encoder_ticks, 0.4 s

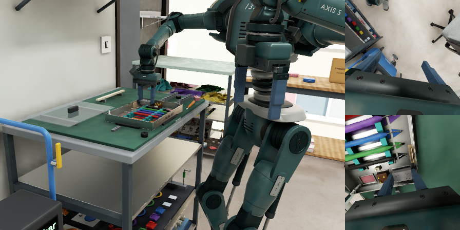R joints 81 72 -108 118 -106 68 3, 355 -321 885, 0 1 -100, 72 -69 0, 47. L joints 18 86 -4 105 90 -105 16, 360 478 1089, 0 0 -100, 0 100 0, 110. Torso joints 459. Base. Camera 725 993 1251, -34 -89 -30, -94 34 4
2965,2871,823,3392,843,2819,2080,47,2253,3031,2006,3244,3077,856,2229,110,459,0,0,2048

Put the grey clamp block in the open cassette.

2948,2868,818,3381,832,2794,2078,37,2252,3032,2007,3244,3077,857,2229,110,459,0,0,2048
